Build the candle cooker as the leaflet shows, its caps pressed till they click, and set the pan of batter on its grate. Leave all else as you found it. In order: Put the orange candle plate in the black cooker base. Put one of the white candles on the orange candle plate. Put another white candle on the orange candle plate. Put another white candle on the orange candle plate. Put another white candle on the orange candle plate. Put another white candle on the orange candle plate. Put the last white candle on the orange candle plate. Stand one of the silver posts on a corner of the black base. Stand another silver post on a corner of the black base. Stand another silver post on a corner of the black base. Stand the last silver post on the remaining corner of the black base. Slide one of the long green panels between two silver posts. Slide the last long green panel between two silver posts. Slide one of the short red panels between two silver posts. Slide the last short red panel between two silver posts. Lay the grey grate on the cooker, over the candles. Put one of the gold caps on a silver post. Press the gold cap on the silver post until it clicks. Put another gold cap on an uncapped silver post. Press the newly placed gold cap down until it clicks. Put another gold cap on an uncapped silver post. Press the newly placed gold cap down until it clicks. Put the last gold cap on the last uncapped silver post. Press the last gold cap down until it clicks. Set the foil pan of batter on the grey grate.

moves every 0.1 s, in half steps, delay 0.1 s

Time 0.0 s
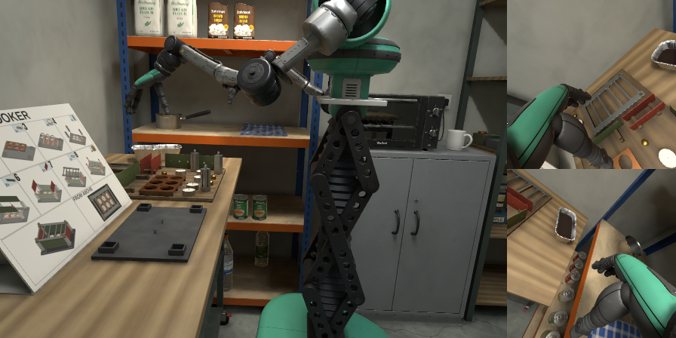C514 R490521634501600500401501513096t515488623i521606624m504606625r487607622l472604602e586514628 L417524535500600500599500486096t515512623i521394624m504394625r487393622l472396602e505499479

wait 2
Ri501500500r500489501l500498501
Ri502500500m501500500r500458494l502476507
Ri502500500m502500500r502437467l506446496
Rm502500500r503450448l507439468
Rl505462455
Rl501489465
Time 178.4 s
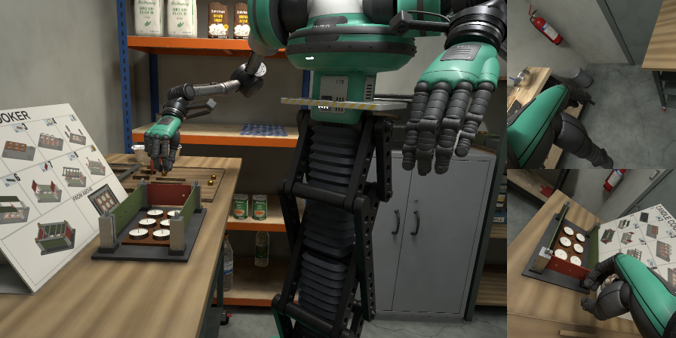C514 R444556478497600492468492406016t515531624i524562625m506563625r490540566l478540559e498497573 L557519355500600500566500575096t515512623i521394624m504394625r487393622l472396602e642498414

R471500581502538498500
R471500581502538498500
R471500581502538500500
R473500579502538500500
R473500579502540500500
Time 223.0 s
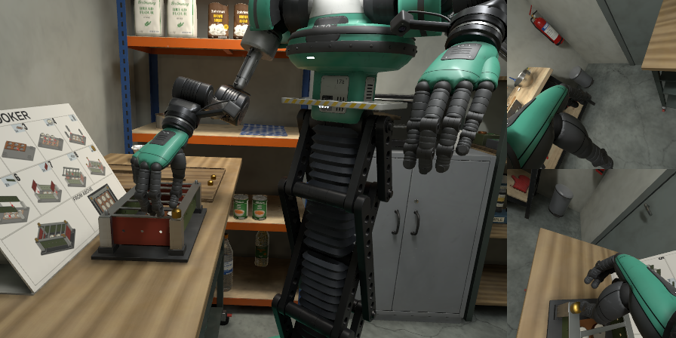C514 R465555399500600502454502411027t516527625i524568626m506568626r490541566l479539560e484516503 L558519356500600500566500575096t515512623i521394624m504394625r487393622l472396602e642498414

R494480564497506504500t501500500
R495496596498508502500t498499500
R493498612498508502500t498498500
R493498614500508500500 L501496504
R491500612502508500500
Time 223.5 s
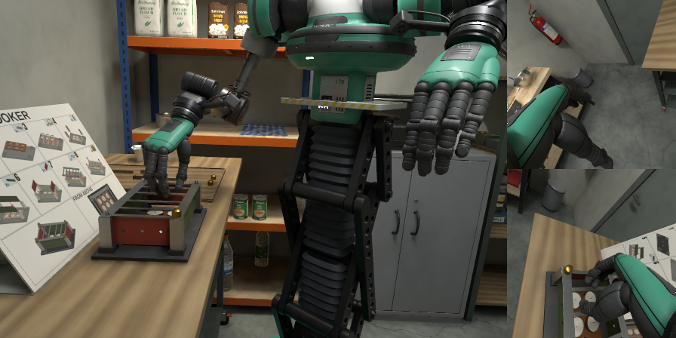C514 R463552422499600500448500415028t516526625i524568626m506568626r490541566l479539560e485517526 L557519356500600500566500575096t515512623i521394624m504394625r487393622l472396602e642498414

R492502610502510500500
R492502610502510500500
R491500612502510500500
R487500613502510500500
R481500611500510500500
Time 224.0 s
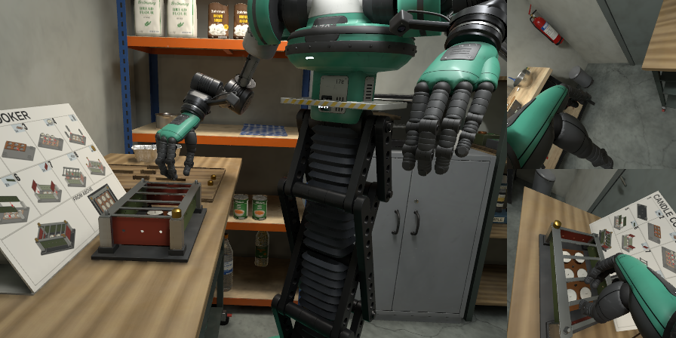C514 R460552452499600501440500420028t516525625i524568626m506568626r490541566l479539560e488508555 L557519355500600500566500575096t515512623i521394624m504394625r487393622l472396602e642498414

R470502607500510500500
R460502604502510500500
R447500596502510500500
R436500588502512500500e512442550
R425500577502512500500e501452534
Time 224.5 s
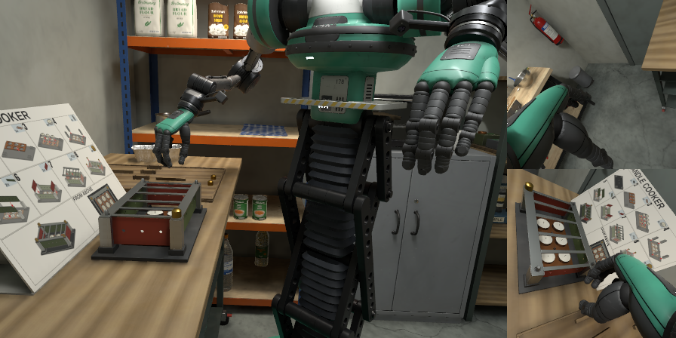C514 R447552479499600501433500426028t516525625i524568626m506568626r490541566l479539560e492491576 L557519355500600500566500575096t515512623i521394624m504394625r487393622l472396602e642498414

R414500567502512500500e491464521
R404500554502512500500e477476507
R397500543500512500500e464482497
R393498528500512500500
R392498520502510502500
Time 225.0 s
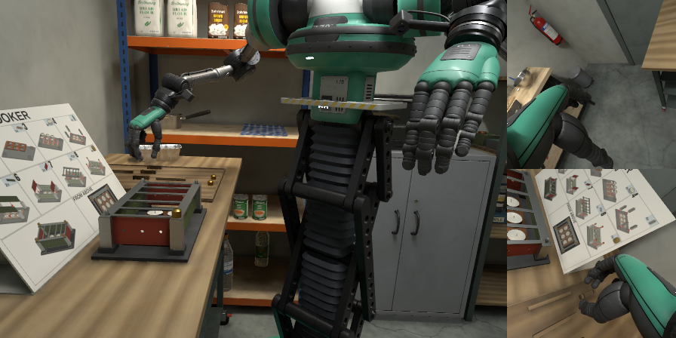C514 R422552493499600501425500434028t516525625i524568626m506568626r490541566l479539560e485484577 L557519355500600500566500575096t515512623i521394624m504394625r487393622l472396602e642498414

R392498512502508502500
R392500506500508500500
R391498504500510500500
R391498504500510502500
R391498504500510502500
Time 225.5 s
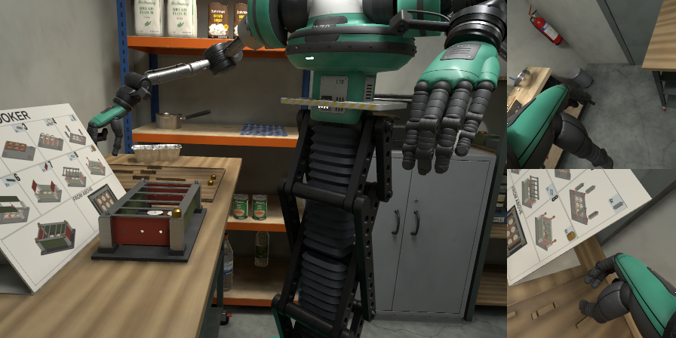C514 R392552495499600502420501440028t516525625i524568626m506568626r490541566l479539560e467479567 L557519355500600500566500575096t515512623i521394624m504394625r487393622l472396602e642498414

R390500506500510502500
R392508506500508502500
R401522503500508502500
R430552497
R463578493500502500500
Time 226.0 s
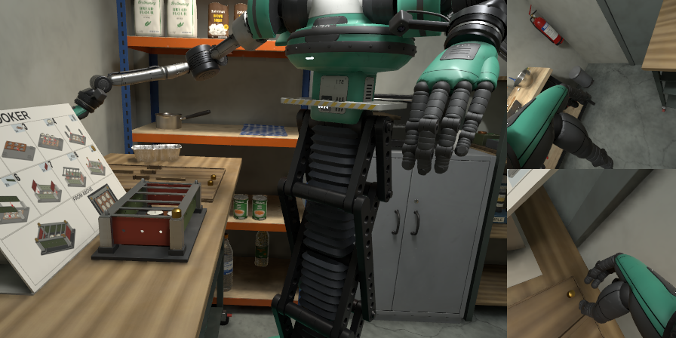C514 R365556496499600502415500447028t516525625i524568626m506568626r490541566l479539560e457487548 L557519355500600500566500575096t515512623i521394624m504394625r487393622l472396602e642498414

R487578494
R501560496
R504536497
hold
hold
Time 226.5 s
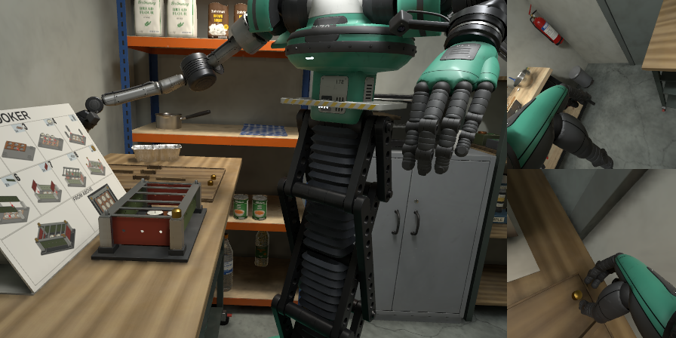C514 R364569496499600502415500447028t516525625i524568626m506568626r490541566l479539560e457492538 L557519355500600500566500575096t515512623i521394624m504394625r487393622l472396602e642498414

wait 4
R500500500
hold
hold
R502516498
R503530496
R503536496
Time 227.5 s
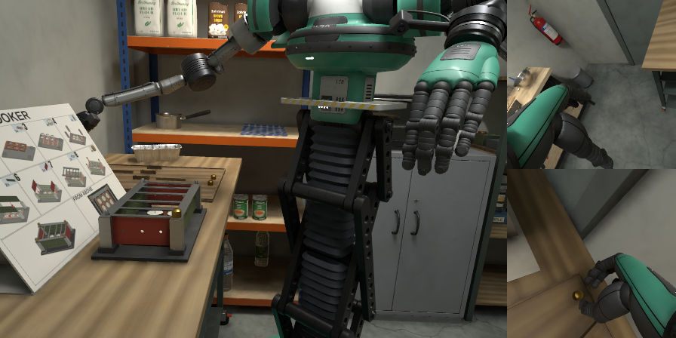C514 R364572496499600502415500447028t516525625i524568626m506568626r490541566l479539560e457493536 L557519355500600500566500575096t515512623i521394624m504394625r487393622l472396602e642498414

R500530498
R500518498
R500506500
hold
Rt499504500i500496500m500496500
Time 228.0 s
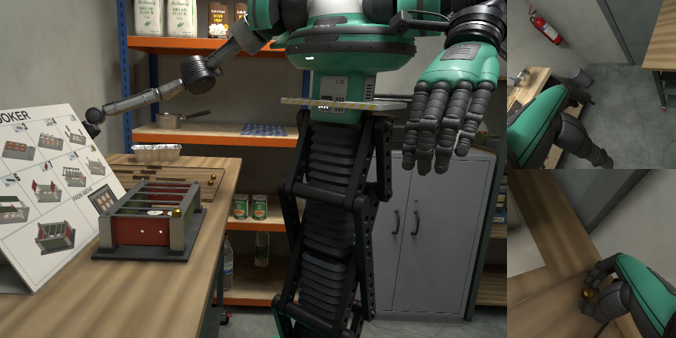C514 R364577495499600502415500447028t516525625i524568626m506568626r490541566l479539560e457495533 L557519355500600500566500575096t515512623i521394624m504394625r487393622l472396602e642498414

Rt499506500i500493500m500494500
Rt500506500i500493500m500494500
Rt500506499i500493499m500494499
Rt500506499i500493499m500494499
Rt500501500i500497500m500494500
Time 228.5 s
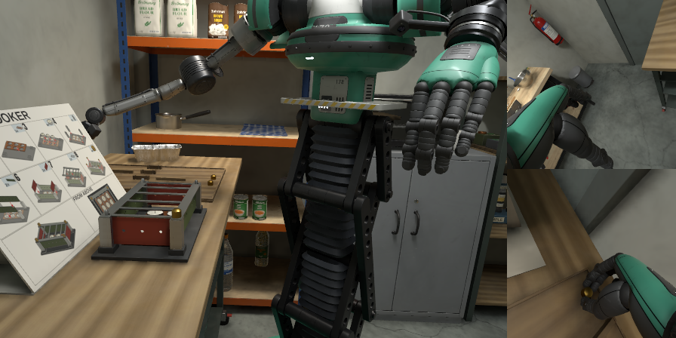C514 R364577495499600503415500447013t515532625i525559626m506560625r490541566l479539560e457495533 L557519355500600500566500575096t515512623i521394624m504394625r487393622l472396602e642498414

Ri499499500m500499500
Rt501508497i498497498m500498498r500500499l500501499
Rt501515495i498494497m499496497r500500497l501500497
Rt501516495i499492497m499494497l501500497
Rr500500497l501501497
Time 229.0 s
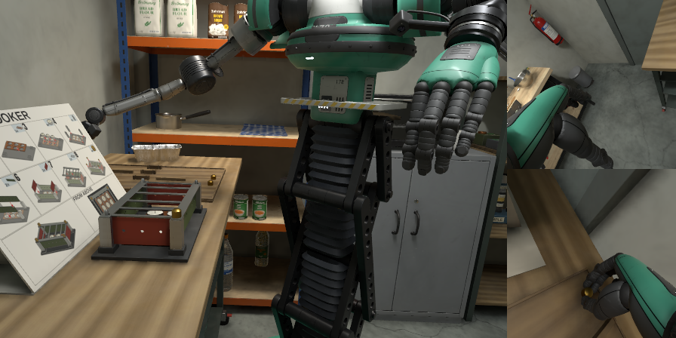C514 R364577495499600503415500447010t515534624i524559625m506559625r490541564l479539557e457495533 L557519355500600500566500575096t515512623i521394624m504394625r487393622l472396602e642498414

Rr500500497l501500497
Rl501500498
Ri498491497r500500497l500500498
Rt502514495m500493497l500500498
R500496500t502515495r500501497l500500498
R500474500r500501497l500501498
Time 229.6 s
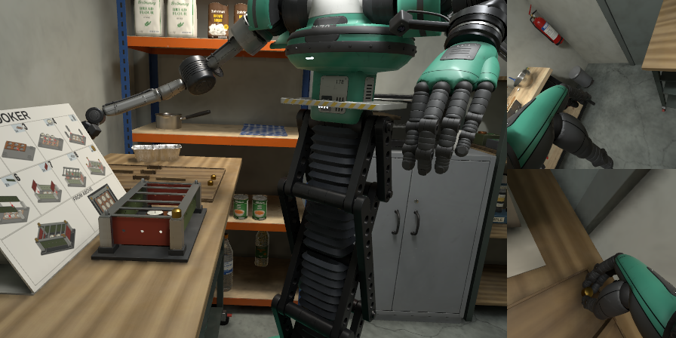C514 R364577495499600502415500447009t515534624i524559625m506558625r490540559l479539554e457495533 L557519355500600500566500575096t515512623i521394624m504394625r487393622l472396602e642498414

R504450503
R517426506500496500500
R535414509500490500500r499501499l500501499
R561420510500484500500
R584436509498480500500
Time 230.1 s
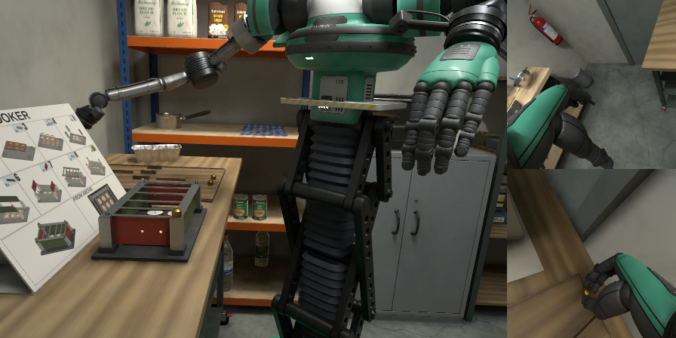C514 R369560496498600502418500443009t515534624i525559625m506558625r490542557l478541551e460486553 L557519355500600500566500575096t515512623i521394624m504394625r487393622l472396602e642498414

R594460506498476498500
R594476502498476498500e534460565
R578488504500480498500e538490545
R559496508500484498500e534500533
R552498505500486498500e529498526
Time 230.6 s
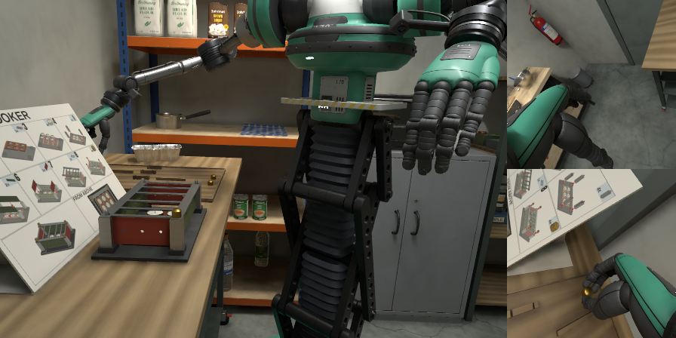C514 R391552498498600502430500428009t515534624i525559625m506558625r490542556l478541551e468477569 L557519355500600500566500575096t515512623i521394624m504394625r487393622l472396602e642498414

R554500505500486498500
R568500501500482500500
R587502495500478500500
R601500487500474500500
R606498478500470498500e554518521
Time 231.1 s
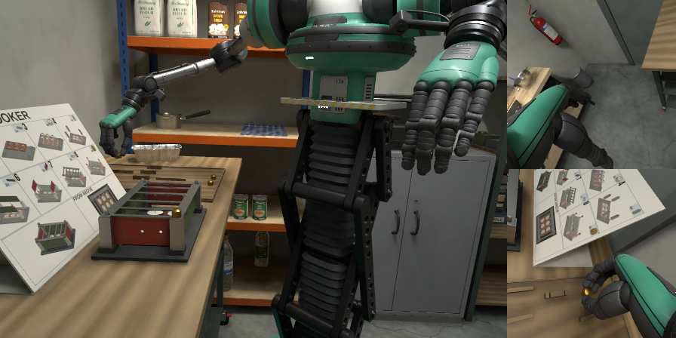C514 R410552498498600501443500418009t515534624i525559625m506558625r490542556l478541551e479478577 L557519355500600500566500575096t515512623i521394624m504394625r487393622l472396602e642498414

R605500466500468498500e545518514
R601500457500470498500e533520506
R593500450500472498500e527526497
R582500444498472500500
R565498450498478500500
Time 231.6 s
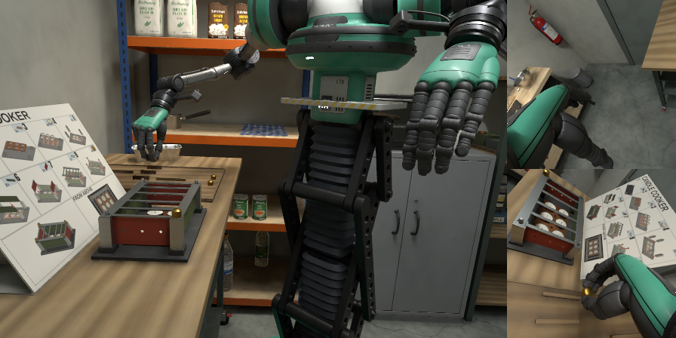C514 R437552487498600501468500405009t515534624i525559625m506558625r490542556l478541551e488484578 L557519355500600500566500575096t515512623i521394624m504394625r487393622l472396602e642498414

R548500460500484498500
R539500463500486498500
R537500463500486500500
R551498452498484500500i497490496r500501499l500501500
R564498440498480500500
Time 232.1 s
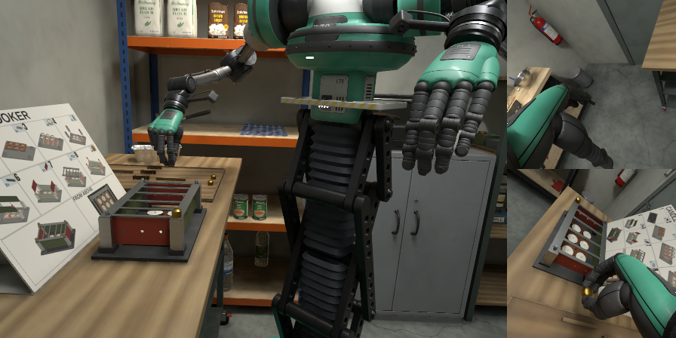C514 R450552476498600500483500401009t515534624i524559625m506558625r490542556l478541551e483486575 L557519355500600500566500575096t515512623i521394624m504394625r487393622l472396602e642498414

R569498433500476500500
R569498433500476500500
R553506449500480498500
R535512466498488498500
R516510484498494500500
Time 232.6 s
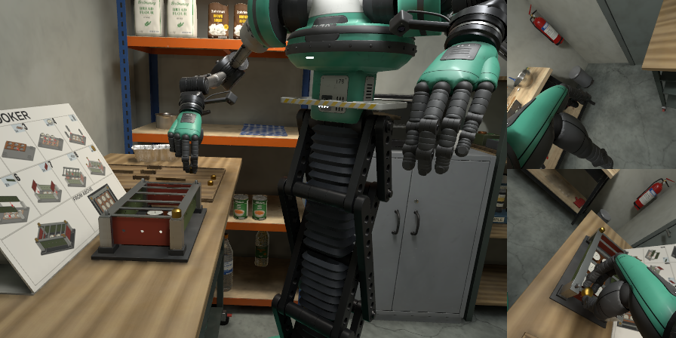C514 R467553460498600500502500400009t515534624i523559625m506558625r490543556l478542551e477493566 L557519355500600500566500575096t515512623i521394624m504394625r487393622l472396602e642498414

hold
hold
hold
R500500500
R500504498
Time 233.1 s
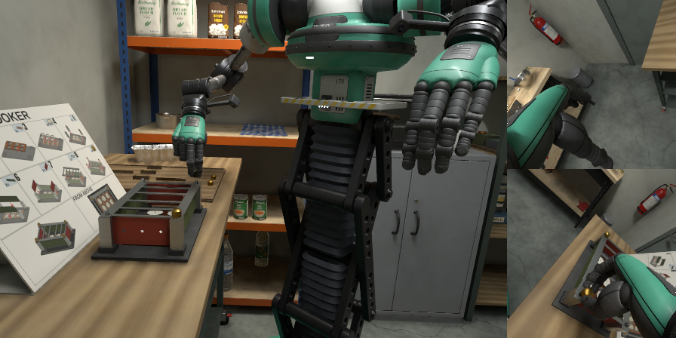C514 R468554459498600499504500400009t515534624i523559625m506558625r490543556l478542551e478494565 L557519355500600500566500575096t515512623i521394624m504394625r487393622l472396602e642498414

R501508496500500498500
R501510496
R500510498
R500510500
R500510500
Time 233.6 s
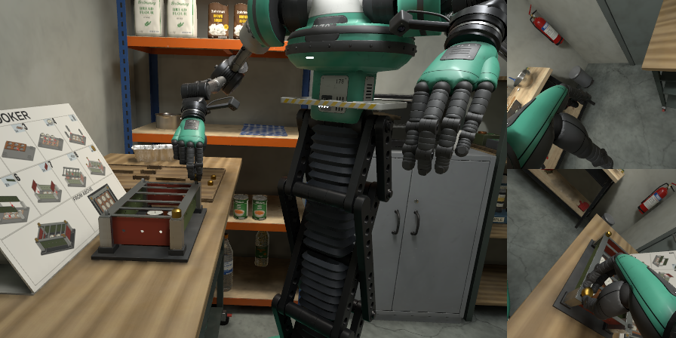C514 R468557458499600500504500400009t515534624i523559625m506558625r490543556l478542551e478495564 L557519355500600500566500575096t515512623i521394624m504394625r487393622l472396602e642498414

R500506500
hold
Rt501515495i499490497m500494497
hold
Rt501514495i498491497
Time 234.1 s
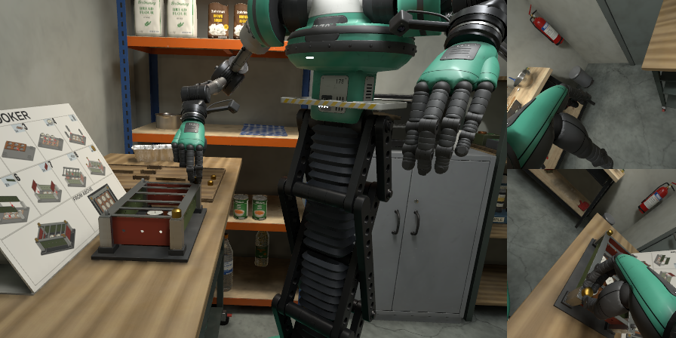C514 R468558458499600500504500400009t514534624i524558625m506558625r490543556l478542551e478495564 L557519355500600500566500575096t515512623i521394624m504394625r487393622l472396602e642498414

Rt500507498i499496499m500497499
Rt501500500i499501500m499500500
Rt501499500i500501500m500501500
Rt501499500i500502500m500502500
Rt500498500i500502500m500502500
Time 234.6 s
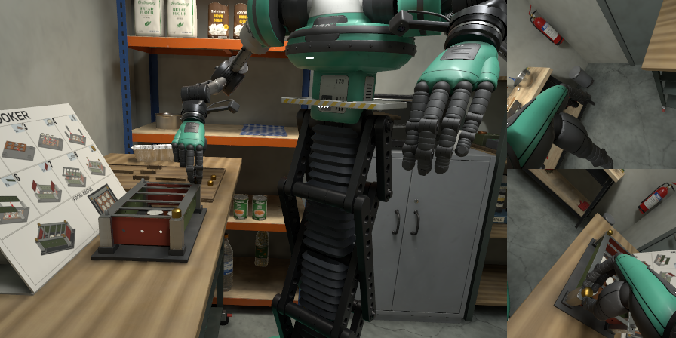C514 R468558458499600500504500400013t515532624i524560626m505559625r490543556l478542551e478495564 L557519355500600500566500575096t515512623i521394624m504394625r487393622l472396602e642498414

Rt500497500i500503500m500504500
Rt500494500i500507500m500507500r500499502l500500502
Rr500498506l501498505
Rm501504500r500499504l501496505
Rm501502500r500499503l501498505
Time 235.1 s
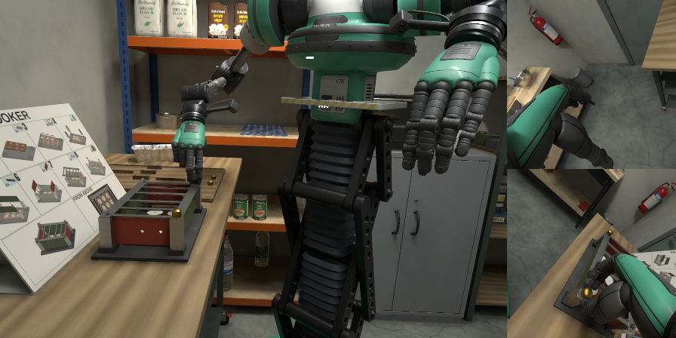C514 R468558458499600500504500400026t515526624i524567626m506567625r490541560l478541554e478495564 L557519355500600500566500575096t515512623i521394624m504394625r487393622l472396602e642498414

Rr500498504l500500503
Rl500500503
hold
Rr500500502
Rr500501501
Rr500501501
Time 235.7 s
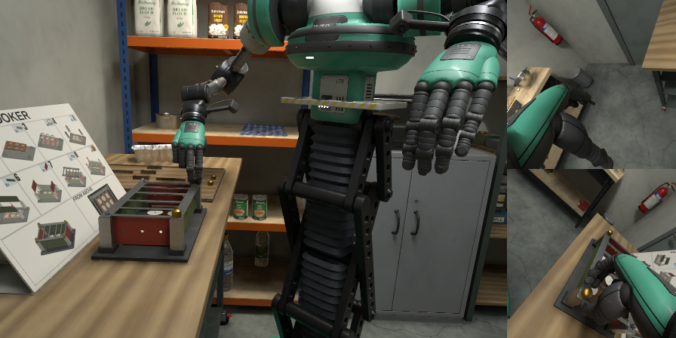C514 R468558458499600500504500400028t515525624i524568626m507568625r490540565l478539559e478495564 L557519355500600500566500575096t515512623i521394624m504394625r487393622l472396602e642498414

Rr500501501l501500500
R500494500
R500484500
R501480494502500500500e499506496
R500480484
R497486475
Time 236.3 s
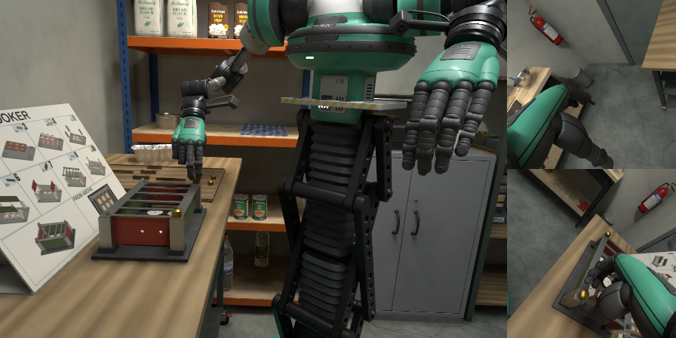C514 R468554457499600500504500400028t515525624i524568626m507568625r490540566l479539559e478496563 L557519355500600500566500575096t515512623i521394624m504394625r487393622l472396602e642498414

R496492471
R497500475
R500506486
R501504494
R500502498
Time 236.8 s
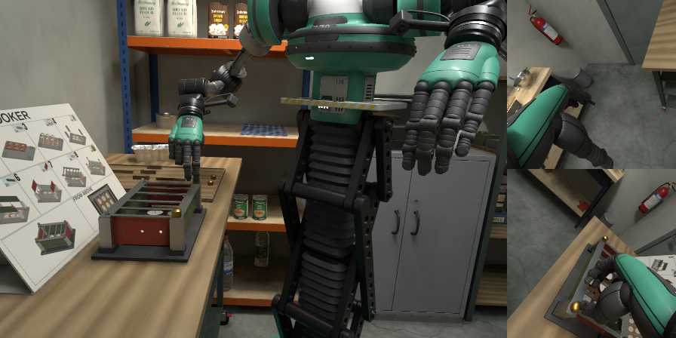C514 R468554452499600501504501400028t515525624i524568626m507568625r490540566l479539559e477500558 L557519355500600500566500575096t515512623i521394624m504394625r487393622l472396602e642498414

hold
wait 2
R500504500
R500510500
R500514500
R500520502
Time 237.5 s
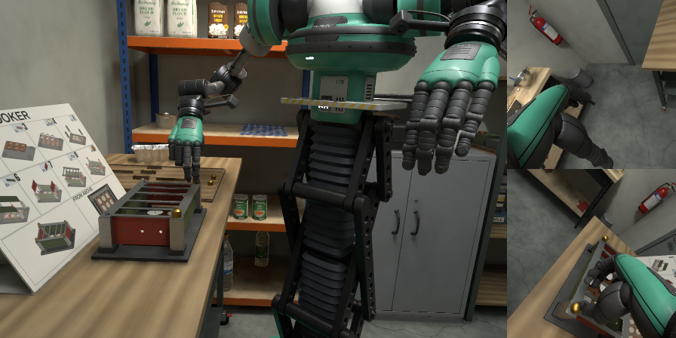C514 R468555451499600500504500400028t514525624i524568626m507568625r490540566l479539559e477500558 L557519355500600500566500575096t515512623i521394624m504394625r487393622l472396602e642498414

R500524502
R500526502t501500501
R498526502
Rt502499501
R499528504
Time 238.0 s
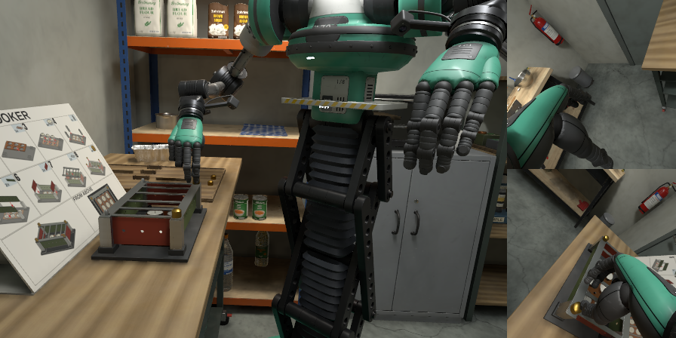C514 R468555451498600501504501400028t515525624i524568626m507568625r490540566l479539559e477501557 L558519356500600500566500575096t515512623i521394624m504394625r487393622l472396602e642498414

hold
hold
Rt501500502
R500530502
hold
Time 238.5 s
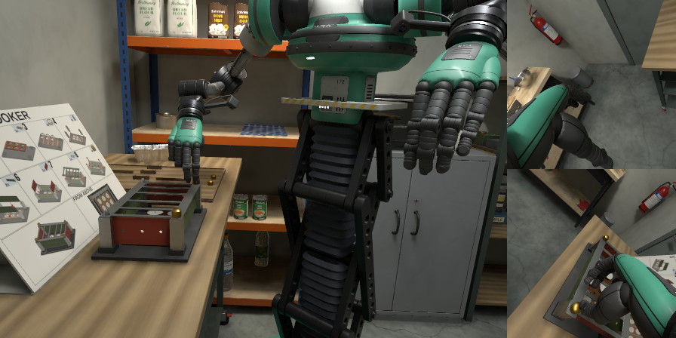C514 R468555451498600501504501400028t515525625i524568626m507568625r490540566l479539559e477501557 L558519356500600500566500575096t515512623i521394624m504394625r487393622l472396602e642498414

R501530504t501500501
hold
R496502497500500500500
R497490508498500498500
R501470520t501499500
R506466549t499500499
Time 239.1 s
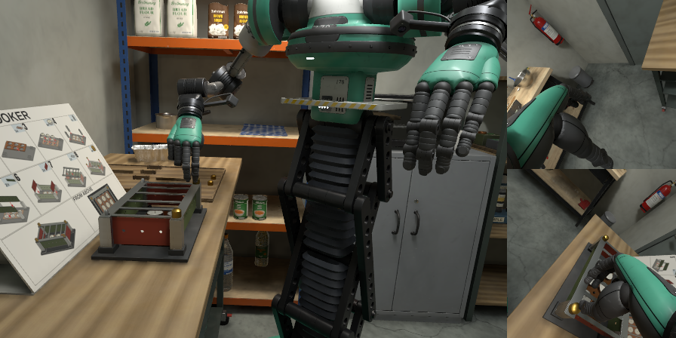C514 R467553452499600502504502400028t516525625i524568626m507568625r490540566l479539559e476498559 L557519355500600500566500575096t515512623i521394624m504394625r487393622l472396602e642498414

R506478575
R506490592e524424580
R505496598e546428579
R504498593e570450566
R503500581e588478550
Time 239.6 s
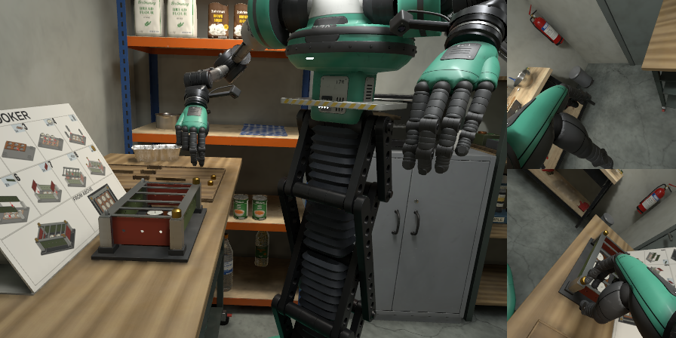C514 R468548474499600500504500400028t515525624i524568626m507568625r490540566l479539559e485481579 L557518355500600500566500575096t515512623i521394624m504394625r487393622l472396602e642498414

R502502565e589500532
R502500549e576508518
R502500547e573510510
R501502555e584510507
R501508571e601510501
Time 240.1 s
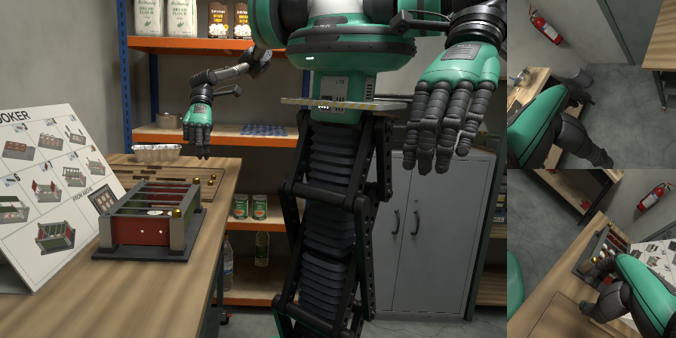C514 R469548490499600500504500400028t515525624i524568626m507568625r490540566l479539559e508482585 L557519355500600500566500575096t515512623i521394624m504394625r487393622l472396602e642498414

R503514585e614512491
R504526593500502498500e612516476
R504540591e599526465
R504554577e574534457
R503568557e541532467
